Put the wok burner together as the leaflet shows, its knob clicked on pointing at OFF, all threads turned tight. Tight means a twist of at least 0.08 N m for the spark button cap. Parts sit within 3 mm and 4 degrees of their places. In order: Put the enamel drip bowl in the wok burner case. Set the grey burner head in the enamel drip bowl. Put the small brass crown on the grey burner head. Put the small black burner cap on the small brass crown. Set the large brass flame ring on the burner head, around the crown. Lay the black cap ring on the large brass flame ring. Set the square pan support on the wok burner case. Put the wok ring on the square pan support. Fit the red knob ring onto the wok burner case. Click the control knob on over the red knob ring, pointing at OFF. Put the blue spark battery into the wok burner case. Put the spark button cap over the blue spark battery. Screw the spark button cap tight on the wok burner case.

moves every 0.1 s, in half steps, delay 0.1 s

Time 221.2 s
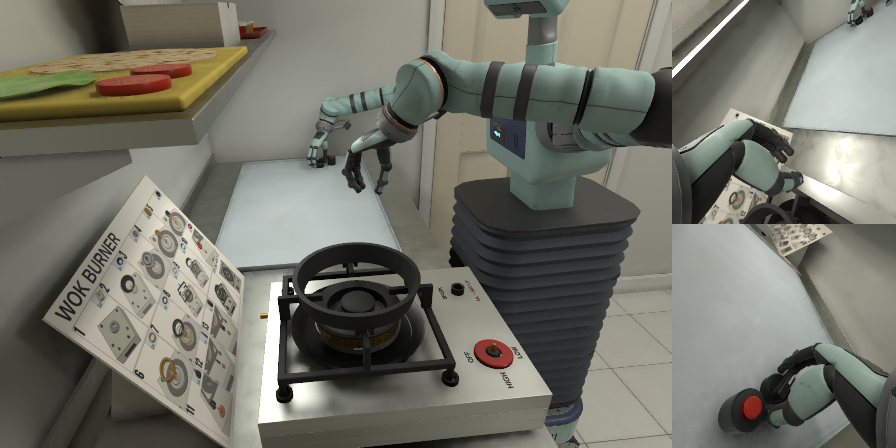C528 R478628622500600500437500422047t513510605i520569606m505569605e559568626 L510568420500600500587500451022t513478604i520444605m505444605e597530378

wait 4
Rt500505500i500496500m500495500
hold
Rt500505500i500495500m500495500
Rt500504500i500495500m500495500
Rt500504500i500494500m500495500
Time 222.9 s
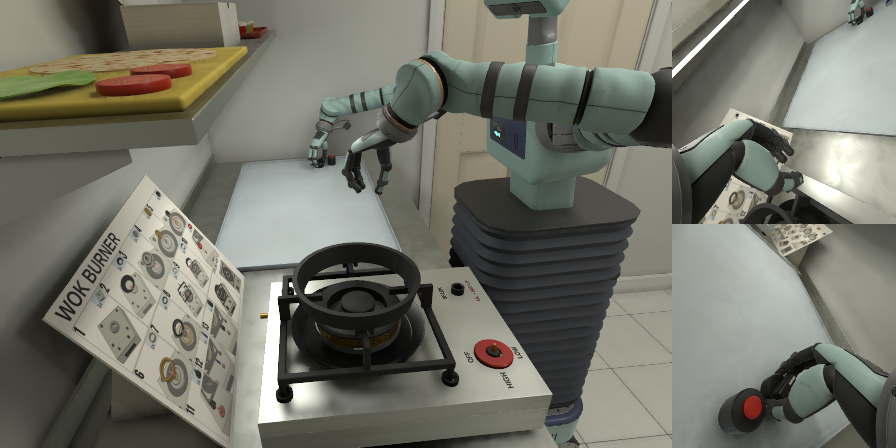C528 R478628622500600500437500422030t513518604i520560605m505560605e559568626 L510568420500600500587500451022t513478604i520444605m505444605e597530378

R503478498
R503466498t501513497
R503452498
R508440482500502500500
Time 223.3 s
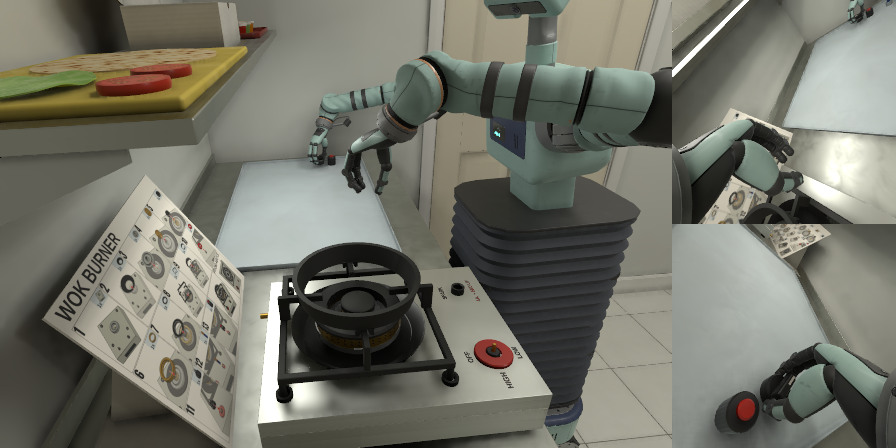C528 R478623622500600500437500422030t513517604i520559606m505560605e560565627 L510568420500600500587500451022t513478604i520444605m505444605e597530378

R519430452500506500500t501514497
R529440423500510500500t501515497i499492498m500493498
R537462397498512501500t501516496m500492497
R540476382497512499500
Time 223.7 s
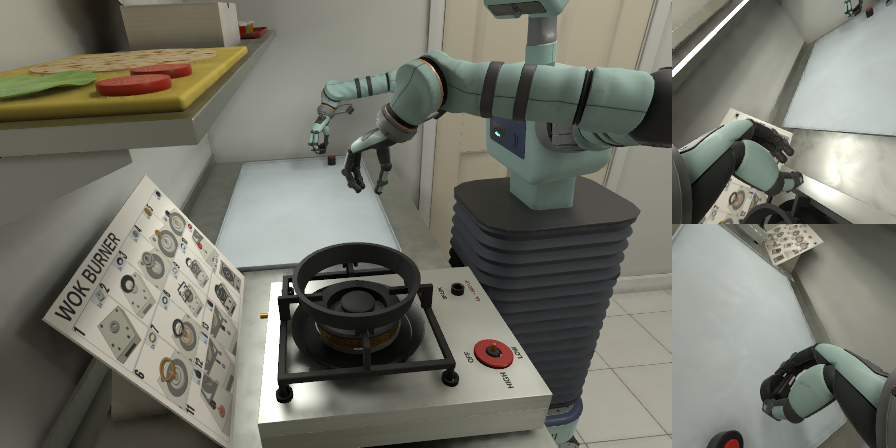C528 R482610610500600501433501426029t513518604i520559606m505560605e569555633 L510568420500600500587500451022t513478604i520444605m505444605e597530378

R543480378497514499500i499492498e509464504
R543480378498514501500
R543480378498514501500
R543482378499514498500
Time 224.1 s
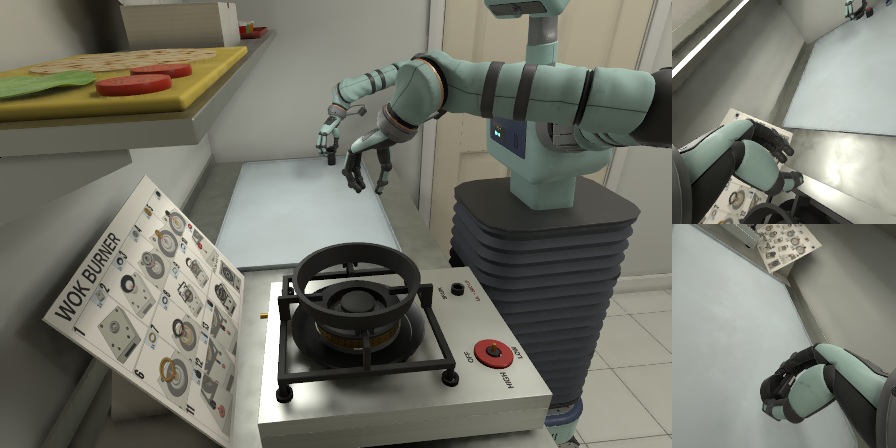C528 R491606583500600501425500433029t513518604i520559606m506560605e570548633 L510569419500600500587500451022t513478604i520444605m505444605e597530378

R541482379499514498500
R541480379497514499500
R541480379497514499500
R541480379497514499500
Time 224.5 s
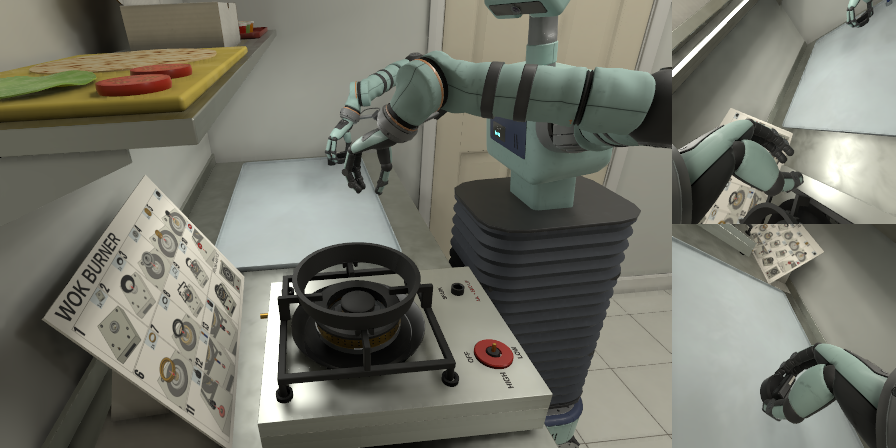C528 R500603557500600501419501442029t513518604i520559606m506560605e560550628 L510569419500600500587500451022t513478604i520444605m505444605e597530378

R542480381497514499500
R542480381497514499500
R542480381498514501500
R542482381500516500500
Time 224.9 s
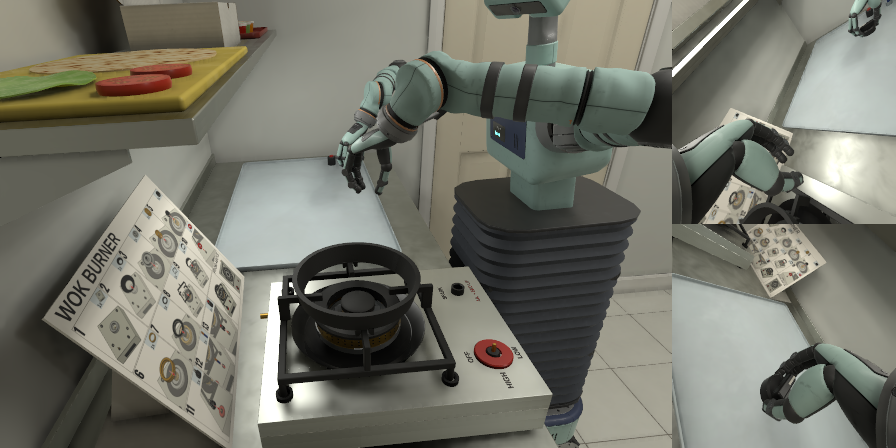C528 R508599530500600500413500451029t513518604i520559606m506560605e543553612 L510569419500600500587500451022t513478604i520444605m505444605e597530378

R542482381499516498500
R543480383499514498500
R543480383498514501500
R543480383498514501500
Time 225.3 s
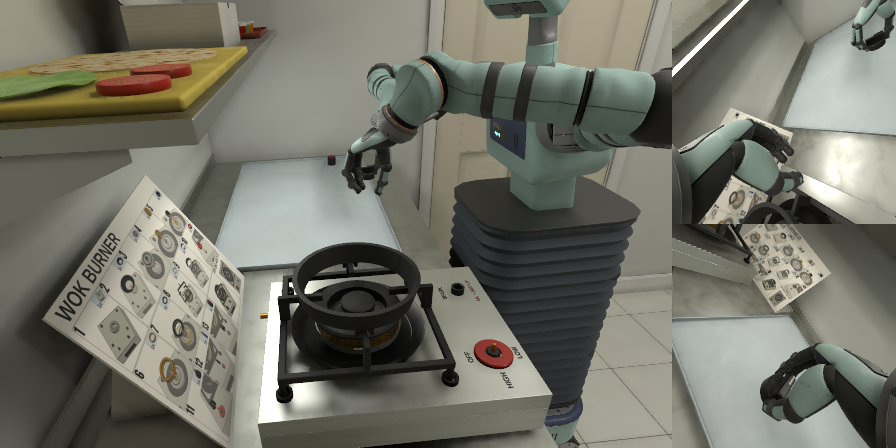C528 R517596503501600500408501461029t513518604i520559606m506560605e529548583 L510569419500600500587500451022t513478604i520444605m505444605e597530378

R543480383499514498500
R541482391498514501500
R536484403498512501500
R529486423497508499500
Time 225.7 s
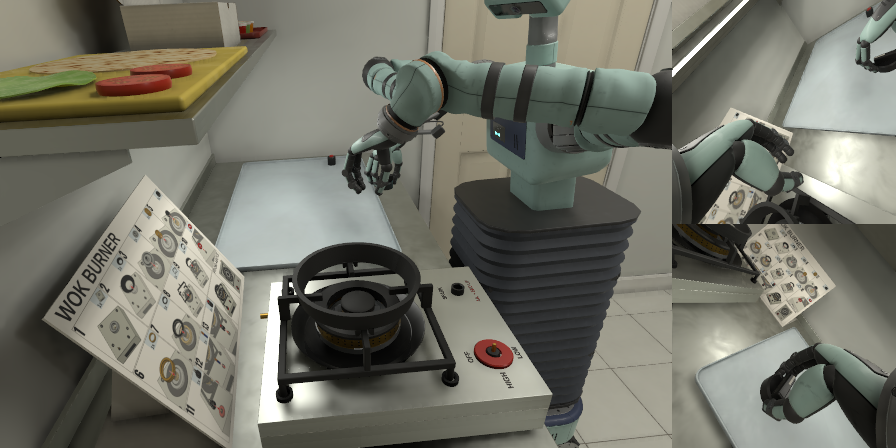C528 R526592477500600501404500471029t513518604i520559606m506560605e529540553 L510569419500600500587500451022t513478604i520444605m505444605e597530378

R522488446497506499500
R512492470498504501500
R506494490
R503496501
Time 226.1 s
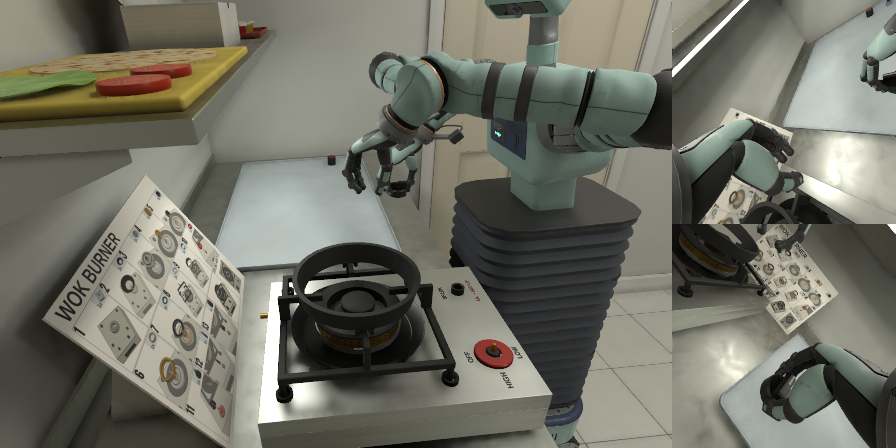C528 R530591466500600500403500475029t513518604i520559606m506560605e531538544 L510569419499600500587500451022t513478604i520444605m505444605e597530378

hold
hold
Rt500516496
hold
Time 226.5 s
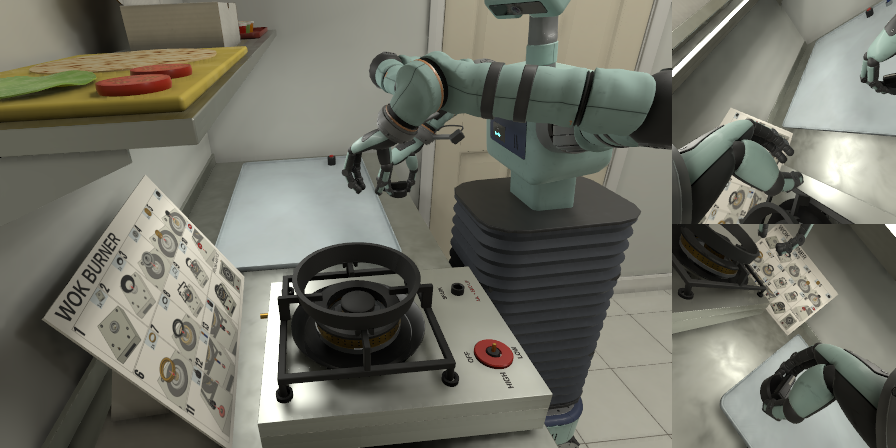C528 R530590466500600500403500475029t513518604i520559606m506560605e531538544 L510569419499600500587500451022t513478604i520444605m505444605e597530378

R503498505
hold
hold
R502496503
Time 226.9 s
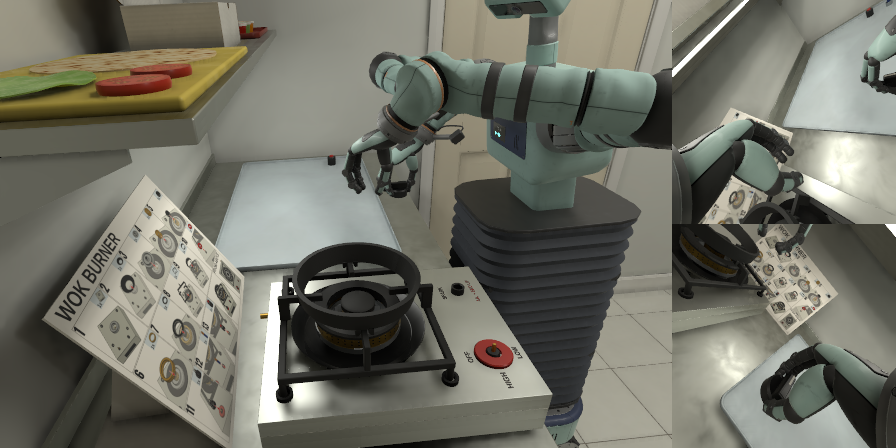C528 R530591467500600500403500475029t512518604i520559605m506560605e531538544 L510569419499600500587500451022t513478604i520444605m505444605e597530378

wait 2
B500505500
B499513500
B497523500
B496532500
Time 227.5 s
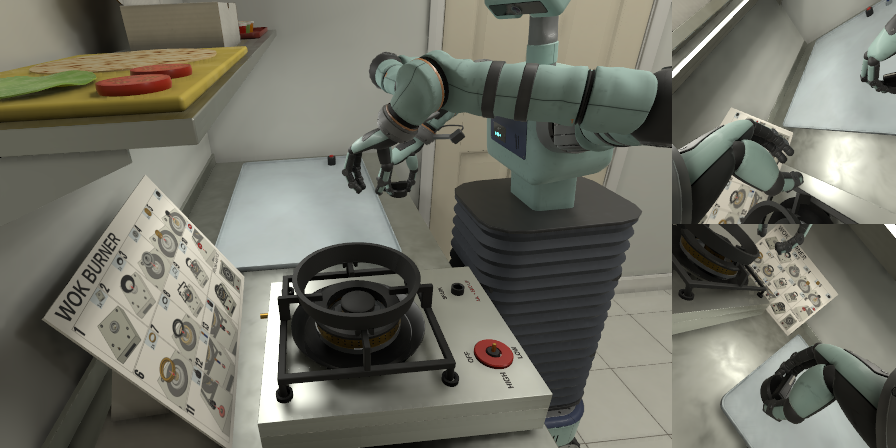C528 R530590464500600499403500475029t512518604i520559605m506560605e532538539 L510568417500600499587500451022t513478604i520444605m505444605e598530373

B496541500
B495548501
B494554501
B494558500
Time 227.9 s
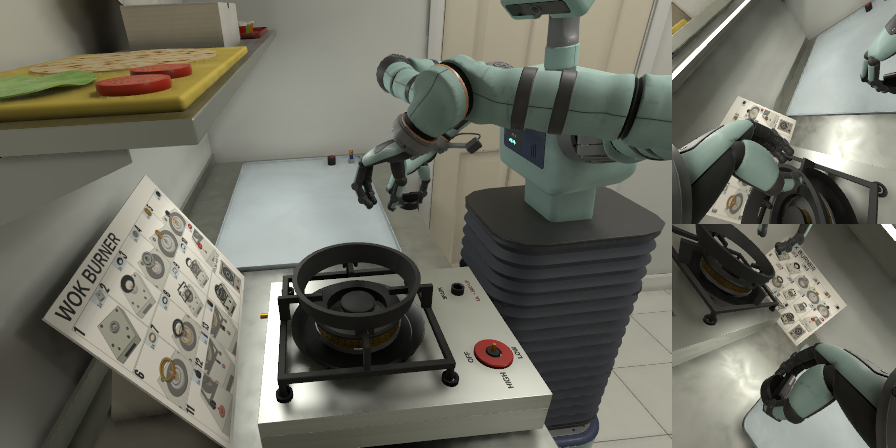C528 R534590444500600500403500475029t512518604i520559605m506560605e536538518 L515569397500600500587500451022t513478604i520444605m505444605e603530353

B494563500
B493566500
B493566501
B493566501
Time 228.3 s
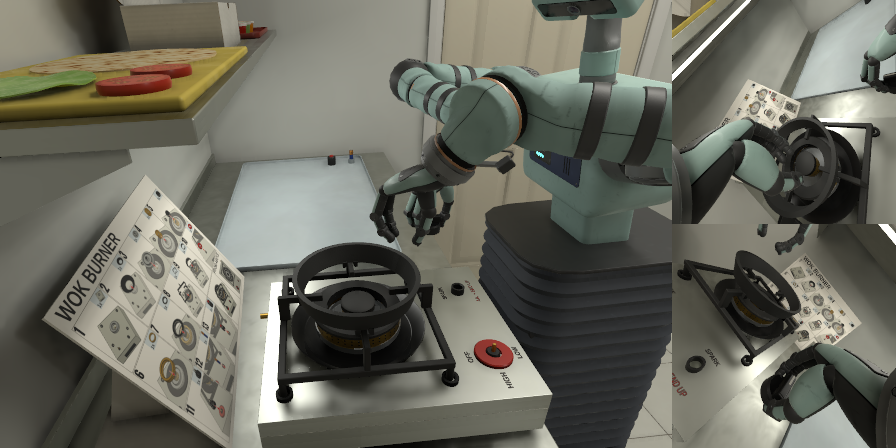C528 R540591416500600500403500475029t512518604i520559605m506560605e542538490 L520569369500600500587500451022t513478604i520444605m505444605e609530324

B494565500
B494562500
B494558501
B494553501
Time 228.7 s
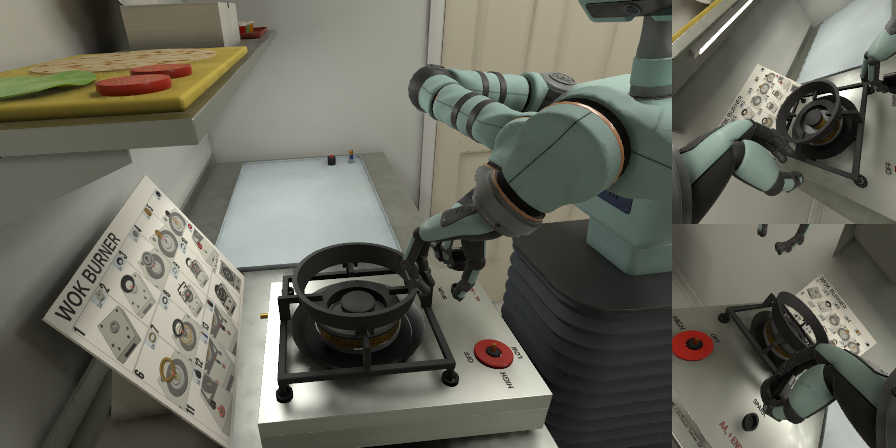C528 R546591388500600500403500475029t512518604i520559605m506560605e548538463 L526569340499600500587500451022t513478604i520444605m505444605e614530297

B495546500
B496538500
B497529500
B498521500
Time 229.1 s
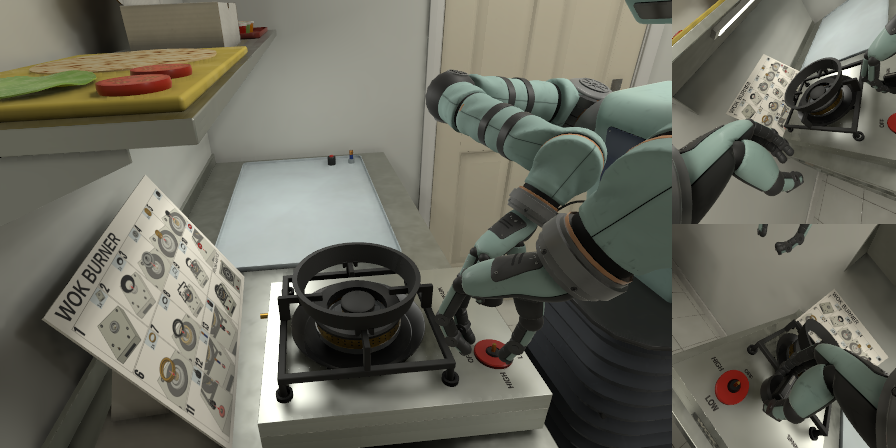C528 R550591368500600500403500475029t512518604i520559605m506560605e551538446 L531569321499600500587501451022t513478604i520444605m505444605e618530280

B499511500
Rt502516497
R501496506
hold
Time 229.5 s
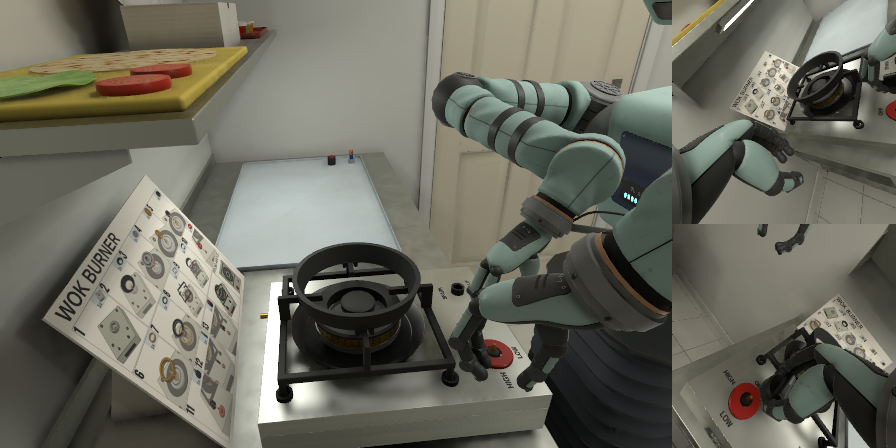C528 R551591365500600500403500475029t513518604i520559605m506560605e552538443 L531569317499600500587500451022t513478604i520444605m505444605e618530277

hold
hold
hold
hold
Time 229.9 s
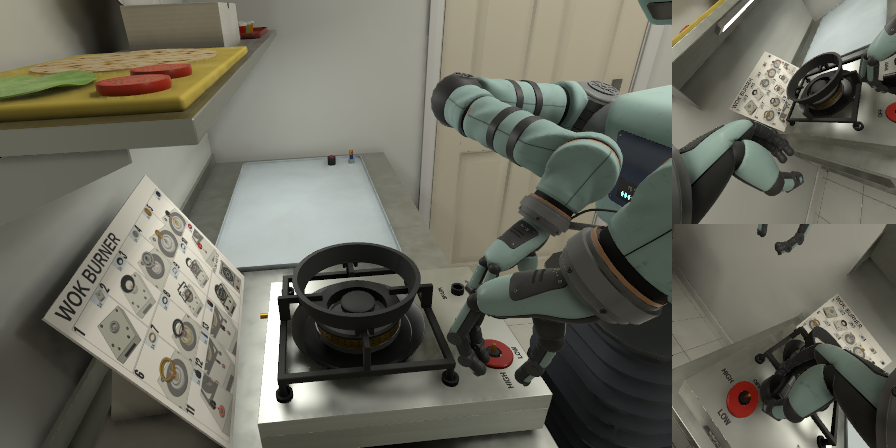C528 R551591365500600500403500475029t513518605i520559605m506560605e552538443 L531569317499600500587500451022t513478604i520444605m505444605e619530277

hold
R502512499500498500500
R501528490
R501536490500498500500
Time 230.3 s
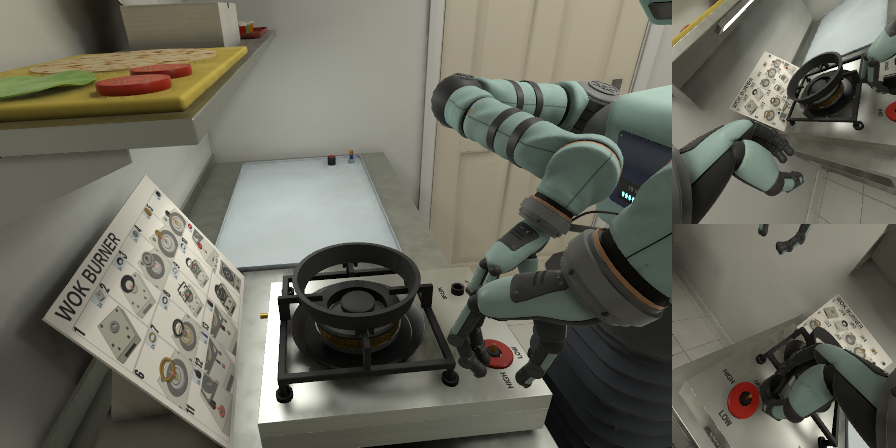C528 R551593364500600500404500474029t513518605i520559605m506560605e552541441 L531569318499600500587500451022t513478604i520444605m505444605e619530277

R503540494498498501500
R503534498
R501520502
R502510503
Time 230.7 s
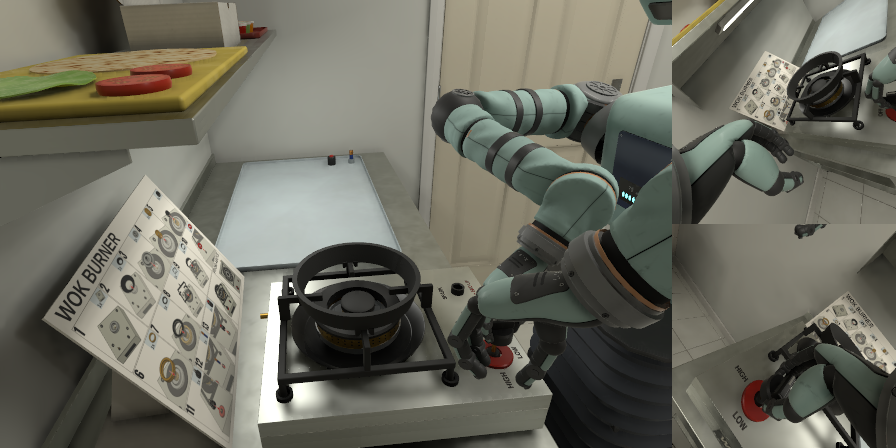C528 R551601363500600500404500473029t513518605i520559605m506560605e552546440 L531569317500600500587500451022t513478604i520444605m505444605e619530277

hold
hold
hold
hold
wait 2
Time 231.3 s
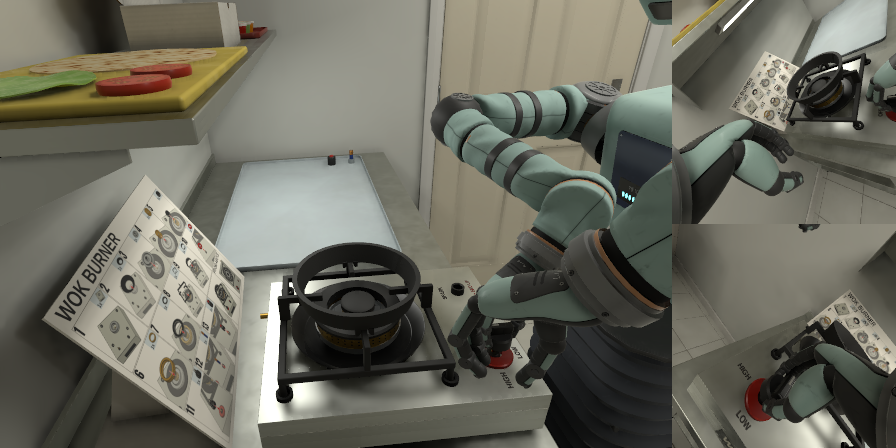C528 R551602363500600500404500473029t513518605i520559605m506560605e552546440 L531569317499600500587500451022t513478604i520444605m505444605e619530277

R500498504
hold
R500498504
R502500503
R502502503
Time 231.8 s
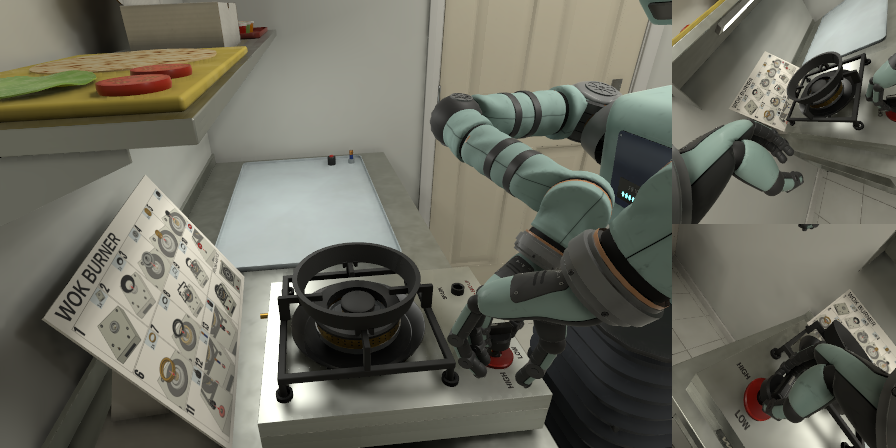C528 R550603363500600500404500473029t513518605i520559605m506560605e551547441 L531569318499600500587500451022t513478604i520444605m505444605e619530277

R502506503
R502508503
R503508501
R503506501
